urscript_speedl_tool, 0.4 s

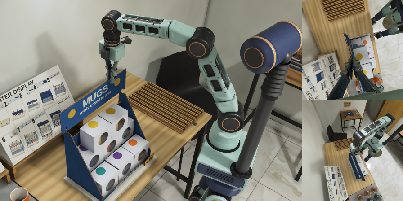R -90 967 1286, 0 100 1, 80 0 -60, 3. Base. Camera 1388, 6 64 77, 100 -9 0

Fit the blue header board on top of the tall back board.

speedl(in_tool([0.010, -0.005, 0.019, 0.00, -0.03, 0.00]), a=5)
rq_move(255)
set_base([0.000, 0.000, 0.000])
